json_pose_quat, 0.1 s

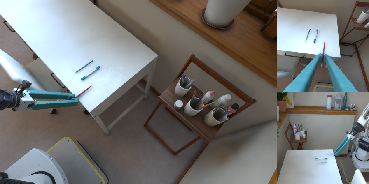R 535 201 23, 51 0 -86, 0 -100 0, 10. Camera 536 -279 873, 33 27 -91, 70 -71 5
{"arm": {"position": [0.535, 0.201, 0.023], "rotation": [0.002, 0.965, 0.002, 0.262], "gripper": 0.010}}

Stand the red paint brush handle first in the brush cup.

{"arm": {"position": [0.535, 0.202, 0.044], "gripper": 0.000}}
